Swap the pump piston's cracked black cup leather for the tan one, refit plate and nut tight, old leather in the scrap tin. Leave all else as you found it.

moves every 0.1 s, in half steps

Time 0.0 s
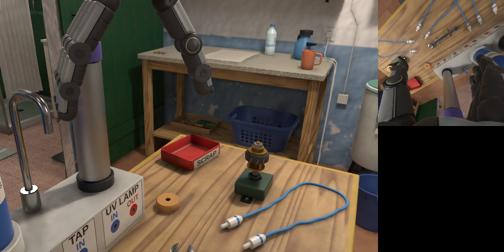C522 R487526352500600500409500460152t500408676i530590678m500590678r470590678e581410304

hold
Ri500503499r500503499
Ri500513494r500513494
Ri500520490r500520490
Ri500528483r500528483
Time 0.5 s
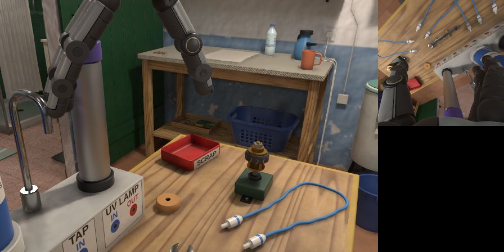C522 R487526352500600500409500460152t500408676i530606671m500590678r470606671e581410304

Ri500522485r500522485
Ri500512491r500512491
Ri500506495r500506495
hold
hold
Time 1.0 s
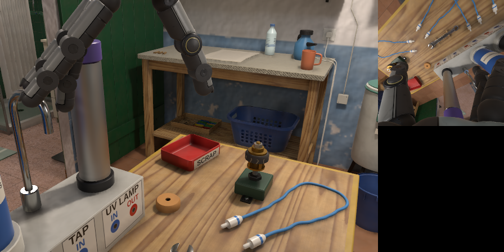C522 R487526352500600500409500460152t500407676i530623658m500590678r470623658e581410304

R508500508t500504500m500497500
R517500520t500507500m500493500
R535500541t500510500m500490500
R553500560t500510499m500490499
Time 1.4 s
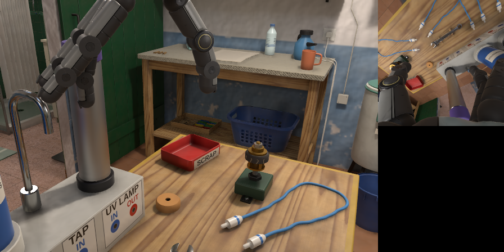C522 R491526357500600500409500459142t500416676i530623658m500581679r470623658e582410304

R567500577t500510499m500490499
R573500583t500508500m500490500
R575500584500504500500t500506500m500490500
R573502583501510498500t500506500m500489500
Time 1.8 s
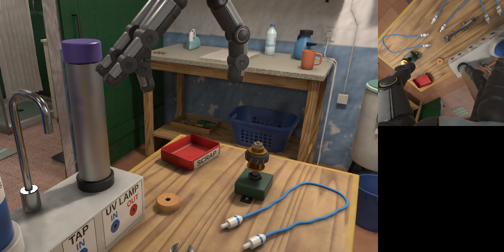C522 R506526374499600500408499461120t500425676i530623658m500568678r470623658e587409306

R563504572501534498500t500507500m500489500
R549506558501568498500t500508500m500489500
R538506544500594500500t500508499m500489500
R532504537500602500500t500508499m500488500
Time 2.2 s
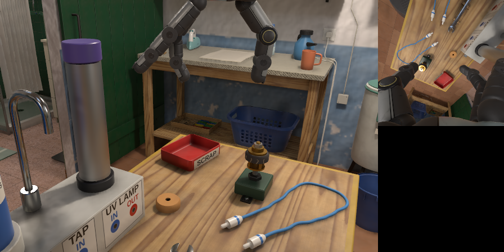C522 R516527385500600500400500510098t500434676i530623658m500555678r470623658e588410309

R529506534501600498500t500508500m500495500
R527508533501600498500t500509500m500495500
R528508531501600498500t500509500
R530508532502600501500t500510500
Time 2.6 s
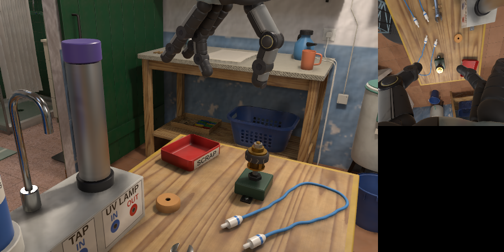C522 R522528392500600500431500572082t500443676i530623658m500549678r470623658e586411309

R530510532502600501500t500501500i500501499m500493500r500501499
R528512531501600498500t500499500m500499500
R528514531501600498500t500502500
R528516531500600500500t500504500m500497500
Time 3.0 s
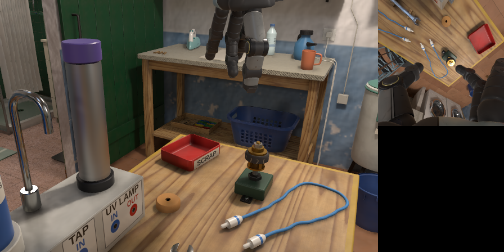C522 R528531398500600500494500600078t500445676i530623659m500547678r470623659e584411311

R529518528500600500500t500513499i500499501m500483497r500499501
R528520527500600500500t500502500i500502498m500502500r500502498
R524524525501600498500t500501500
R522526525503600499500
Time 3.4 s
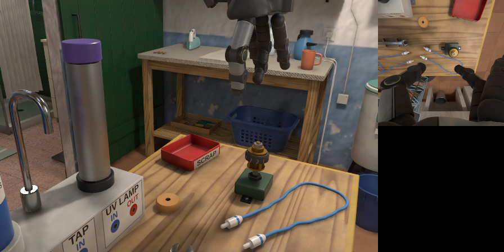C522 R533535404500600499561500579072t500451676i530622659m500546678r470622659e581413313

R521530522503600499500i500503497r500503497
R518534519500600500500
R515542515500596500500
R514546513501586498500i500504496r500504496
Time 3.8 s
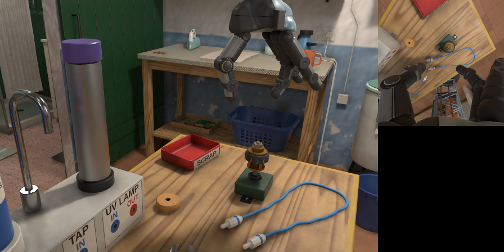C522 R537543407500600499597500523074t500450676i530622660m500548678r470622660e576415316

R508540508501556498500
R503528503502526501500
R502514501502506501500
hold
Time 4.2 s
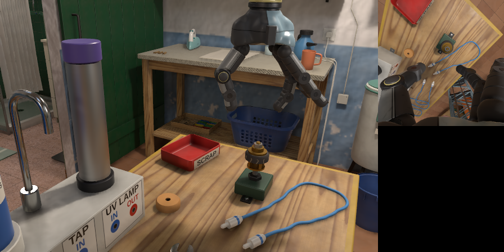C522 R537548408500600500600500504074t500450676i530622659m500548678r470622659e573417317

hold
hold
hold
R509500510500512500500t500502498i500503497m500498499r500503497
R517504520500530500500t500506493m500494494
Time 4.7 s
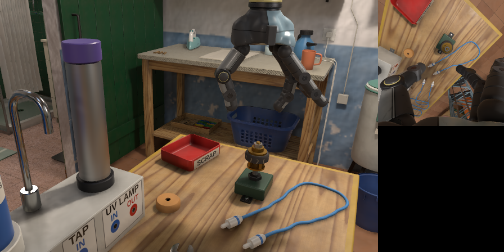C522 R538548409500600500600500502073t500451675i530622659m500547678r470622659e573417318

R523518527500560500500t500509488m500491489e490512519
R523536527500584500500t500510484i500503497m500490485r500503497
R517550520501598498500t500510488m500491488
R510558513501598498500t500508493m500491493
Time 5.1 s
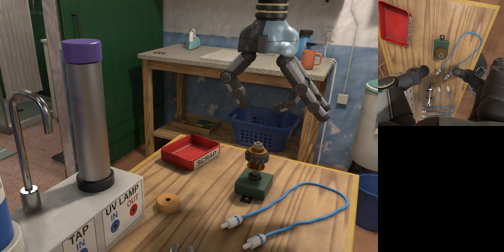C522 R542554414500600500587500451049t500463661i530621660m500535663r470621660e569420322

R503558503500588500500t500505497m500490497
R504554502500570500500t500503499m500494499
R504542502503540499500t500502501m500495500
R501528498503516499500t500505502m500495500
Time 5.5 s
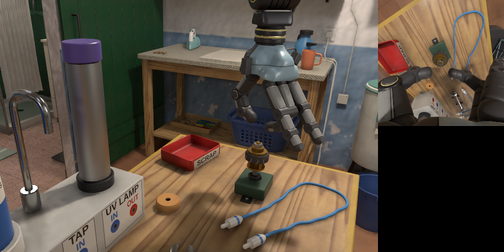C522 R543564414500600499555500416035t500468656i530621661m500526660r470621661e561425325

R500512500500502500500t500506501
hold
R500500500500498500500t500504500
Rt500499500
